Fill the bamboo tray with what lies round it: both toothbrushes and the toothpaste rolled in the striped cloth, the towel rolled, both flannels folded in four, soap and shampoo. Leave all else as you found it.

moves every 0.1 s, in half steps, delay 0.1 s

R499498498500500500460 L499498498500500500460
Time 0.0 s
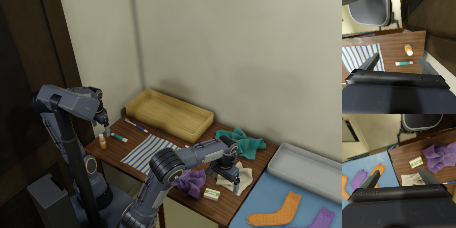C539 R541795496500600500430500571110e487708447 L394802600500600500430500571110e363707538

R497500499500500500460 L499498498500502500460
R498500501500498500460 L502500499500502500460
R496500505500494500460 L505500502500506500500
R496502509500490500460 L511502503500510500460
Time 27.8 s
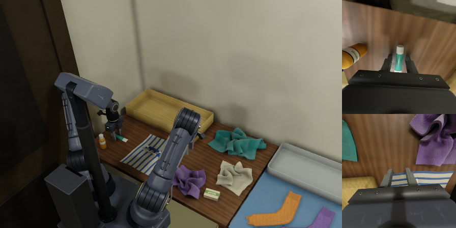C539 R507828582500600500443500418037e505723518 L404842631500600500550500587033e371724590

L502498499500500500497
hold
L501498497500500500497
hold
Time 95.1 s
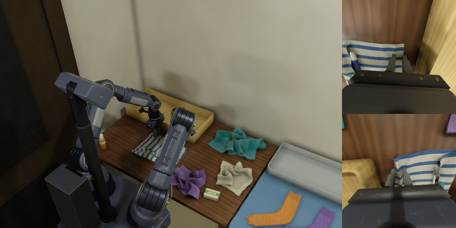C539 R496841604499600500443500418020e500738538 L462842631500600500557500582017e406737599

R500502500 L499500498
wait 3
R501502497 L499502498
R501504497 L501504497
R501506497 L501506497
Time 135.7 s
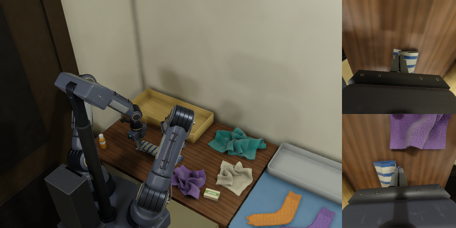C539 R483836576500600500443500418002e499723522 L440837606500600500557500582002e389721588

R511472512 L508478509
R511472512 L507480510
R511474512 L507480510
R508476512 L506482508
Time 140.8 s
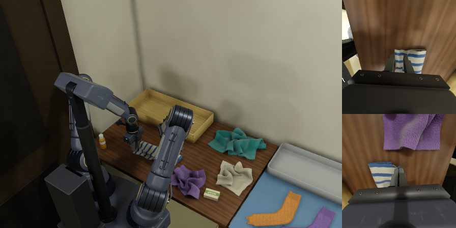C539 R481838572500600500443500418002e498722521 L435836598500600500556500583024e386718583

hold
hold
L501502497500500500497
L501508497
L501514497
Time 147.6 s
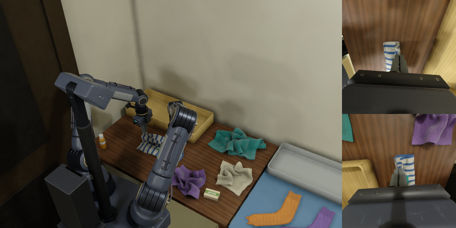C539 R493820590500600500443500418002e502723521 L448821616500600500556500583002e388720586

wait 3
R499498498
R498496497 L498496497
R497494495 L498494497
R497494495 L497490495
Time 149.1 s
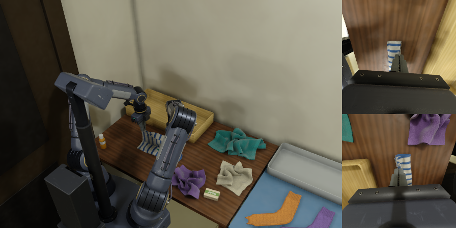C539 R491816587500600500443500418002e501721518 L446815614500600500557500582002e385718583

R495488489 L495482493
R495488489 L495484493
R493488490 L495484493
R494488492 L497486495
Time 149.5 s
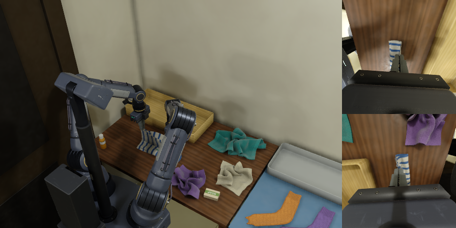C539 R490813585500600500443500418002e500719516 L445812613500600500556500583002e384716581

R495492493 L497488495
R497494492 L498490494
R498494494
L498494497
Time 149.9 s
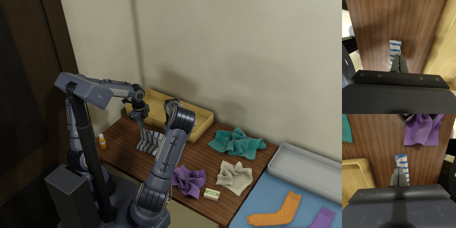C539 R489812584500600500443500418002e500718515 L445810612500600500557500583002e383715580

R499498498
R499498498
hold
hold
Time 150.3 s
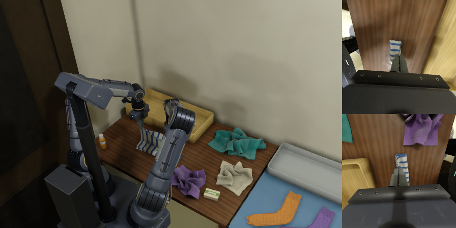C539 R489812584500600500443500418002e500718514 L445809612500600500557500583002e382715579

hold
R499498496
R498496494 L499496496
R495494493 L498494494
R494490492 L495492493
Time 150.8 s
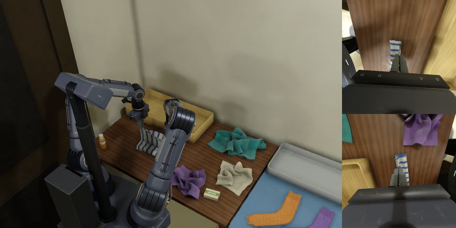C539 R489811583500600500443500418002e500718514 L444809612500600500556500583002e382715579

R494488492 L494492492
R495488489 L493490490
R495488489 L495490489
R494486487 L495490489
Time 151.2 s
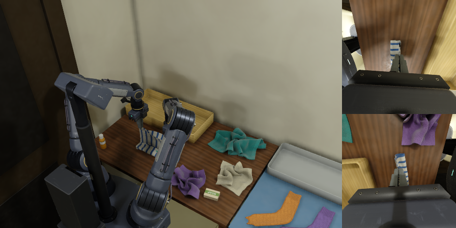C539 R488809582500600500443500418002e499717512 L443808611500600500556500583002e381714578

R492486488 L493490490
R492488488 L493488490
R494490492 L494490492
R497490492 L495492493
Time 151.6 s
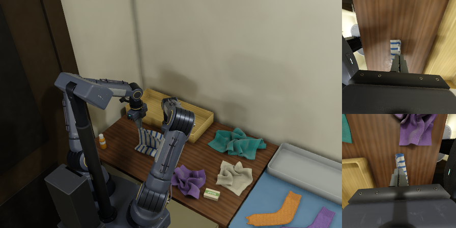C539 R486807580500600500443500418002e499715510 L442806609500600500556500583002e380713576

R495492493 L497494495
R497494495
R498496497 L498498497
hold
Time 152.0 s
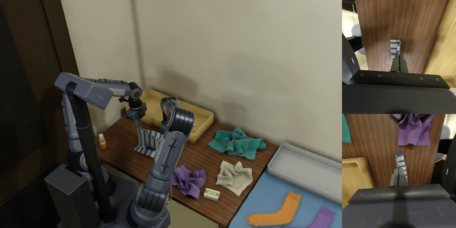C539 R486806579500600500443500418002e499715509 L442805608500600500556500583002e379713575

hold
L501498497
hold
hold
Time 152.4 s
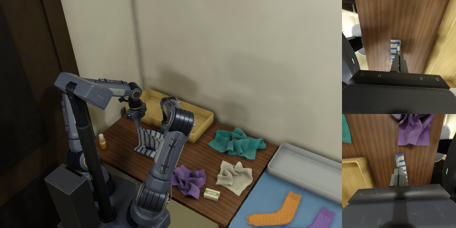C539 R486805579500600500443500418002e498715508 L442805608500600500556500583002e379713575

R497500492 L495500493
R494502487502500499500 L490502485
R486504480 L483502475502500499500
R482504474502500499500 L478504469
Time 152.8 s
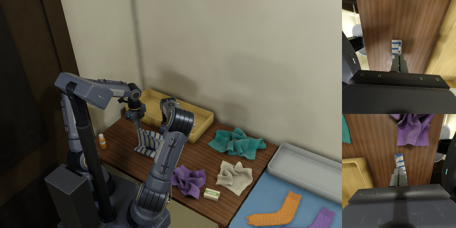C539 R485806577500600500443500418002e498714508 L440805606500600500557500582002e378712574

R478506469503500498500 L475506464503500498500
R477508467 L473508461
R479510466502500499500 L474510462503502498500
R477512467503500501500 L477512463
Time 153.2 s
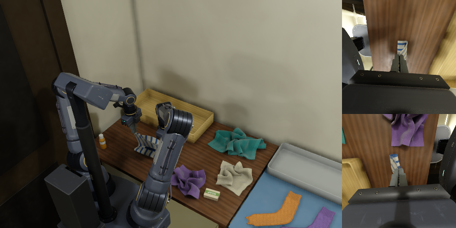C539 R481808571502600502443503418002e497712504 L435807599502600502557498582002e373710569

R479512470 L479512466502500499500
R481514472502500499500 L478514469
R482520471 L479520470502500499500
R482524471503500498500 L479524470502500499500
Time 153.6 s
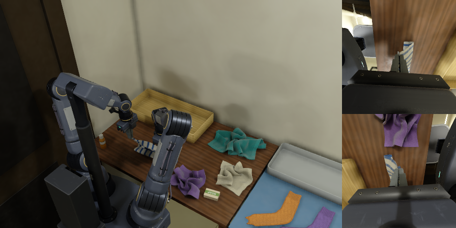C539 R476811565502600503443504418002e496711500 L431810593503600503557496582002e370709564

R482528474 L479528470503500498500
R482528474503500498500 L481530472
R483530475 L483532475502500499500
R485532479502500499500 L487532477502500499500
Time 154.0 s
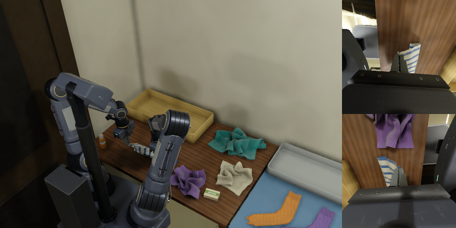C539 R473817560504600505443506418002e494710500 L427816587504600504557494582002e368708562

R486534480502500499500 L489534481503500498500
R489536481503500498500 L490536482503500498500
R487538482503500498500 L489538484503500498500
R489540484503500498500 L490540485503500498500
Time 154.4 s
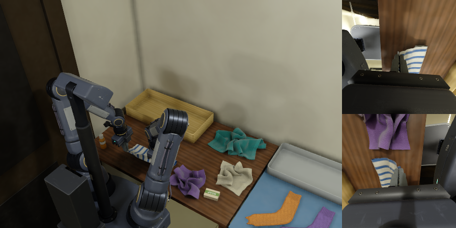C539 R470824556505600507443508418002e493710503 L425824583505600506557492582002e370709564

R492540488503500498500 L491540487503500498500
R494538492 L495538489
R497536495 L498536494502500499500
R501534497 L500534500
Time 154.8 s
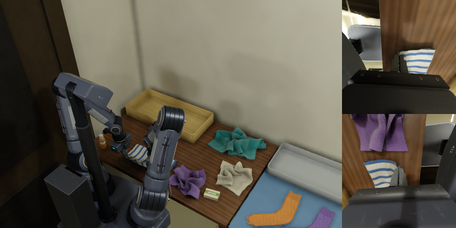C539 R469833554506599508443510418002e490711509 L423832581506600508557490582002e374710569

R503532501 L501532502
R502528503 L501528502
R501522502 L501522502
R500514500 L501514502
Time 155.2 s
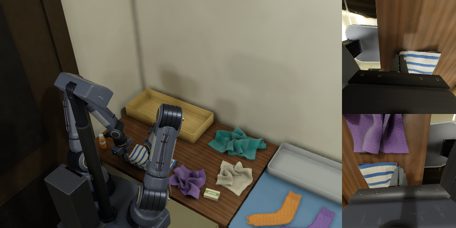C539 R469839555506600508443510418002e488714515 L423839582506600508557490582002e381712575

R500506500
hold
hold
R501500497
hold
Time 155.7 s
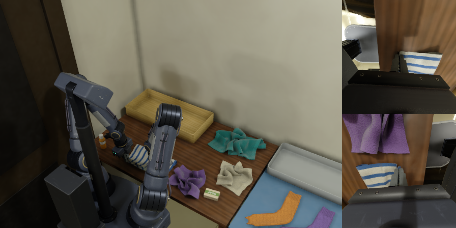C539 R469841555506599508443510418002e487715517 L424841582506599508557490582002e383713576

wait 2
R501498497503500501516 L501500497502500499516
L502502499
L501500497501498502500
hold
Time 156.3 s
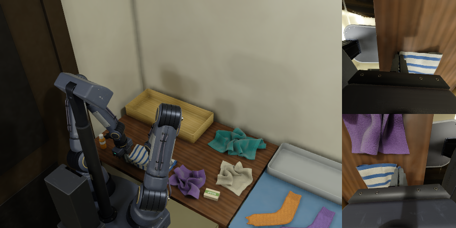C539 R469841555506599509443511418003e487715517 L424841582506599509557489582003e384713576

R495500493498500501500 L497500495498500501500
R492500488497500502500 L493500490
R490500482495500503500 L489500484495500503500
R487500477495500503500 L488500479493500505500
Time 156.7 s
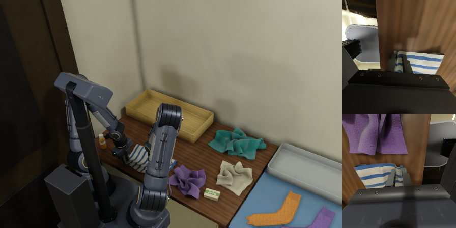C539 R468841554505600508443509418018e488715517 L423841581505600508556491582018e384713576

R488502479495500503500 L487502482493500505500
R489500484493500505510 L490500485495500503510
R493496490 L495496489495500503500
R497490495497500502500 L497490492
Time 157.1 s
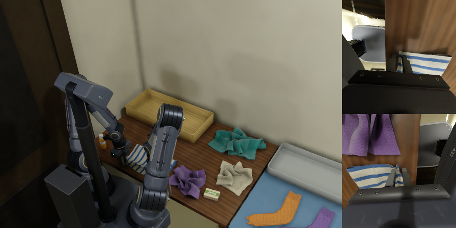C539 R466841550502600503443504418018e489715517 L421841578502600503557496582018e383713577

R498486497497498502500 L498486497497500502500
R499482496497498502500 L498482497497500502500
R501482497497500502500 L499482498
R499482498 L501482497498500501500
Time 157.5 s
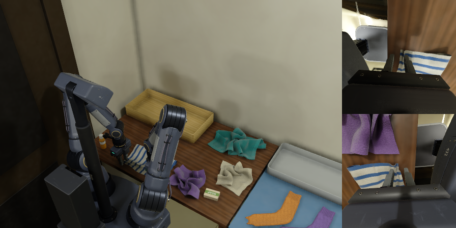C539 R466838549500600501444501417028e491715514 L420838577501600501557499582028e380713575

R505488504 L503486505
R511490512 L508490512
R520492522 L516494523
R526494531 L520494532
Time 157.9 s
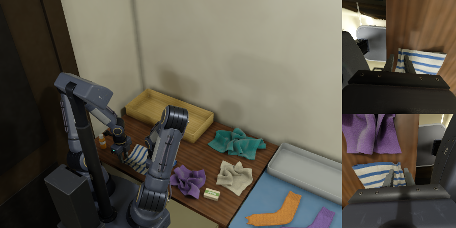C539 R467836551500600500444500417028e493714512 L421836579500600500557500582028e378712574

R533494538 L523494540
R537494543 L528494544
R539494546 L530494547
R541496545 L530494547
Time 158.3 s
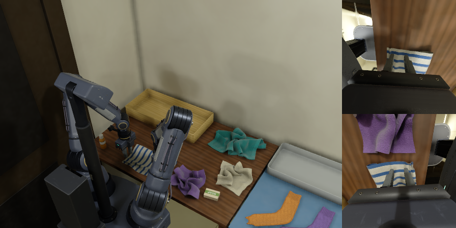C539 R474835560500600500443500417028e497716514 L427835588500600500557500582028e379714577

R536496541 L524496542
R531496537 L522496536
R523496526 L518496526
R516496516 L513498518
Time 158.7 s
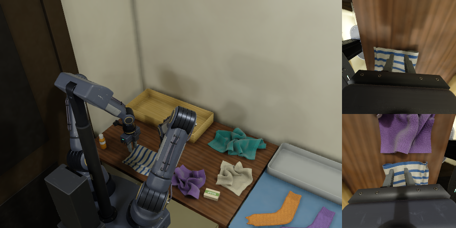C539 R482834569500600500444500417028e501720516 L432834597500600500557500582028e382717582

R507498507
hold
L499498498
hold
hold
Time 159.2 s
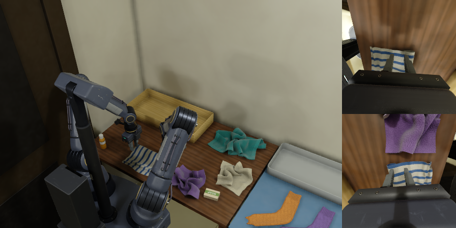C539 R483834570500600500443500417028e502720517 L433834598500600500557500582028e383717583

R502502499502500499500 L500502500502500499500
R503504501 L501504502
R505508504503500498500 L502508503503500498500
R508510504505502497500 L502510506505500497500
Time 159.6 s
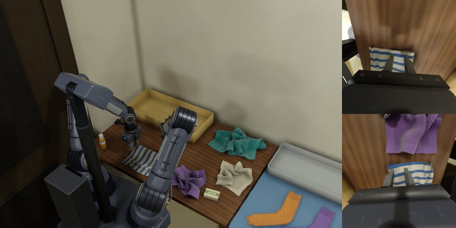C539 R483835571501600501444501417028e501720517 L433835599501600501557499582028e383718583

R507512503 L501512504
R506514501503500498500 L502512503504502499500
R504514502 L501512502
R501514502 L500512500
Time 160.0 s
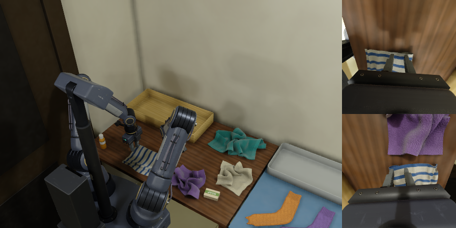C539 R485838572502600504443505418028e501721519 L434838600502600504557496582028e384718584

R500516500 L499514498
R499516498 L502516499
R501512497 L500512500
R499508498500500500497 L500508500500500500497
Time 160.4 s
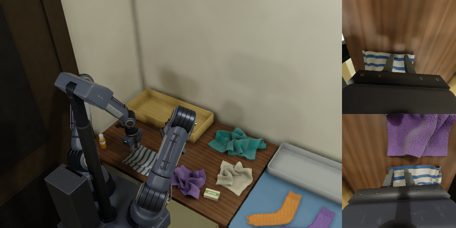C539 R485841572503600504443505418028e501723521 L434841600502600504557496582028e386720586

R499504498500500500496 L499502498500500500496
R500500500500500500509 L499500498500500500509
hold
hold
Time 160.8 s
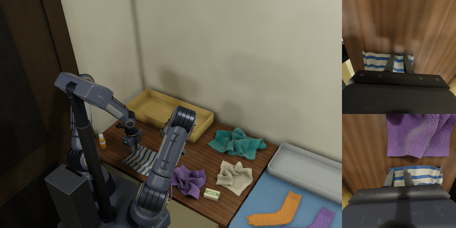C539 R485842572503600504443505418024e501723522 L434842601502600504557496582024e387720586

hold
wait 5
R499500498 L501500497
R499502498 L501502497
R499504498 L499504498
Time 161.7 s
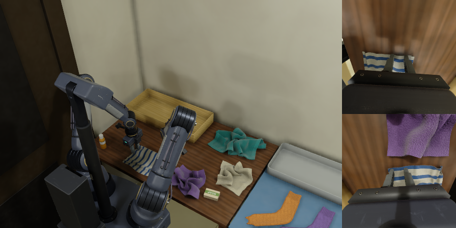C539 R485842572502600504443505418027e501723522 L434842601502600504557496582027e387720586

R501506497 L500504500
L500504500
R501504497
L499504498
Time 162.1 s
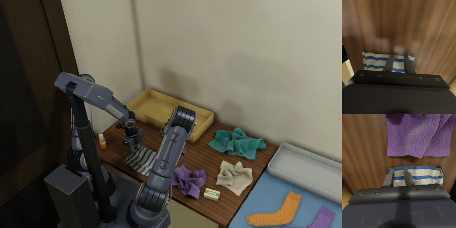C539 R485842572502600504443505418027e501723522 L434842600502600504557496582027e388721587

hold
R501504497500500500492 L499504498502500499492
hold
R501504497500500500491 L500502500
hold
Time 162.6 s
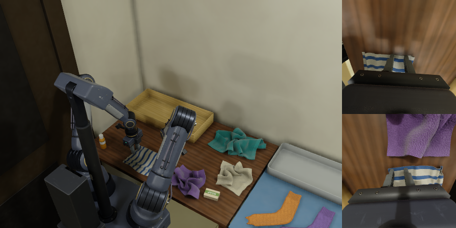C539 R485842572502600504443505418025e501724523 L434842600502600504557496582027e388720587

hold
L499502498
R501502497500500500494 L499504498500500500493
hold
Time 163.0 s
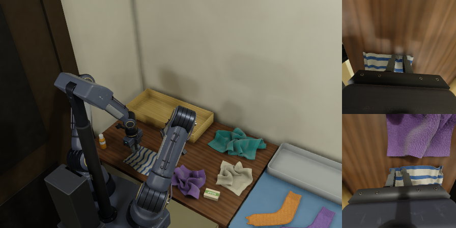C539 R485842572502600504443505418013e501724522 L434842601502600504557495582013e388721587

R501504497 L499502498
hold
R501504497499500498494 L499502498500500500494
R501504497500500500494 L499504498500500500494
L499504498500500500495
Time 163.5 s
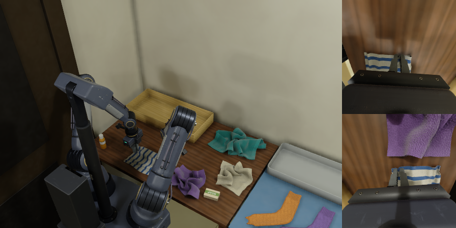C539 R485842572503600504443505418005e501724523 L434842601503600504557495582004e388721587

hold
hold
hold
hold
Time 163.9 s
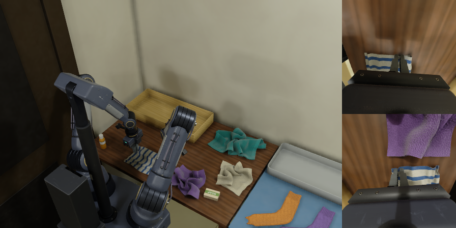C539 R485842572502600505443505418005e501724522 L434842601503600504557495582004e388721587

hold
hold
L497502499
hold
hold
L499504498
hold
hold
hold
hold
L499502498
hold
hold
L499504498
hold
hold
hold
hold
hold
L499502498
hold
L499504498
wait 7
L499502498
hold
hold
L499504498
hold
hold
hold
hold
hold
hold
L499502498
hold
hold
L499504498
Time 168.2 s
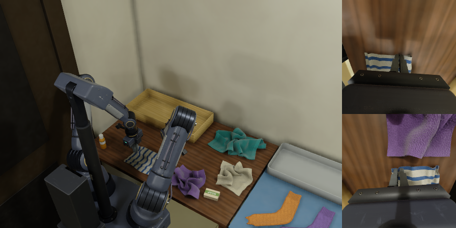C539 R485842572502600504443505418005e501724522 L434842601503600504557495582002e388721587

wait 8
R501504497499500498500 L496502498
hold
R499504496497500499500
L497502499499498503500
hold
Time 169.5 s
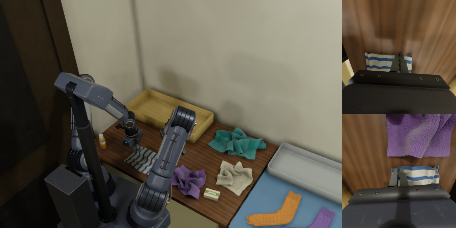C539 R485842572503600504443504418005e501724523 L434842601503600504557495582002e387720587

R501502497498500501500 L498498501
R502498499 L499496503498500501500
R503494501498500501500 L502492503
R503490501497500499495 L503488505498500501500
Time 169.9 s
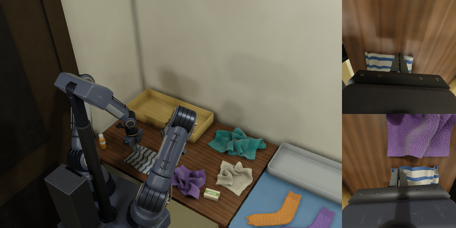C539 R485842572502600503443503418004e501724523 L434842601502600503557497582002e387721587

R503486501497500502500 L505484507498500501500
R502486503 L505484507
R504486502498500501500 L505484507498500501500
R502486503 L505484507498500501500
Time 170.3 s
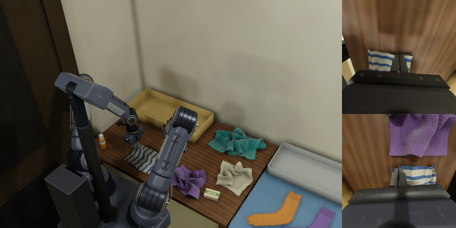C539 R486840573501600501443501418002e502724522 L435839603501600502557498582002e386720587

R504486502498500501500 L505484507
R503488501 L503486505498500501500
R502490499 L503488505
R500492500 L502492503
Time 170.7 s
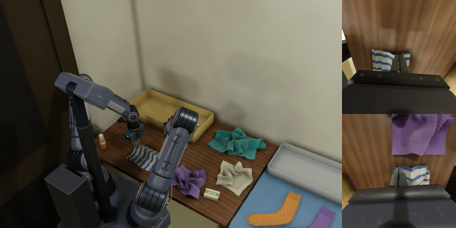C539 R486837574500600500443500418002e503723520 L436836604500600500557500582002e385720586

R500494500 L501494502
hold
hold
hold
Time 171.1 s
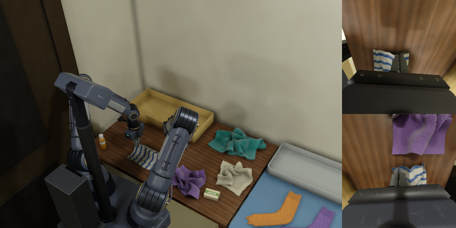C539 R486836574500600500443500418002e503723520 L436835605500600500557500582002e385720586

hold
hold
hold
hold
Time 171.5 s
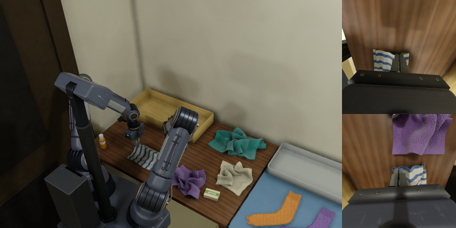C539 R486836574500600500443500418002e503723520 L436835605500600500557500582002e385720586

hold
hold
hold
hold
